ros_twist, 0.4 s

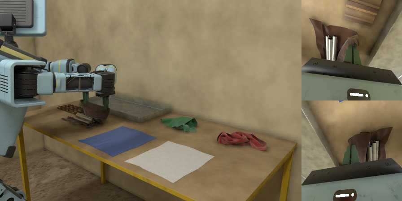R 587 -101 892, 0 0 -100, -100 -1 0, 2. L 585 87 892, 0 -1 -100, 100 0 0, 2. Base. Camera -471 -1357 1366, 73 63 -26, 65 -76 1

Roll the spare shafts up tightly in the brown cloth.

right_twist: {linear: {x: 0.065, y: -0.001, z: -0.069}, angular: {x: 0.00, y: 0.00, z: 0.00}}
right_gripper: {position: 0.000}
left_twist: {linear: {x: 0.062, y: 0.001, z: -0.069}, angular: {x: 0.00, y: 0.00, z: 0.00}}
left_gripper: {position: 0.000}
cmd_vel: {linear: {x: 0.000, y: 0.000}, angular: {z: 0.000}}
